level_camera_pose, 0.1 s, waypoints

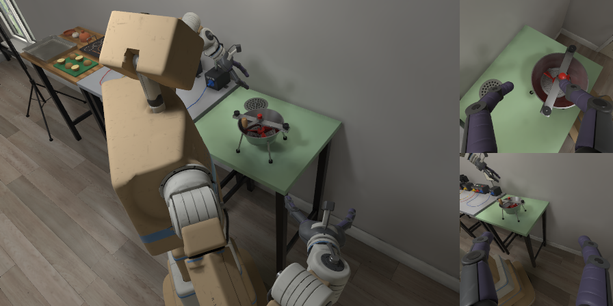R 143 659 463, 16 41 90, 97 12 -23, 126, tips 0 -74 146, 0 74 147. L -12 748 1166, 62 79 -3, -4 0 -100, 69, tips 0 43 146, 0 -43 147. Base. Camera 1046, -7 70 71, 99 10 0
R536665366516541590597512477126t500500500i500500500 L497687542562579497496500400069t500500500i500500500 B500500500

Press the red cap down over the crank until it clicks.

done
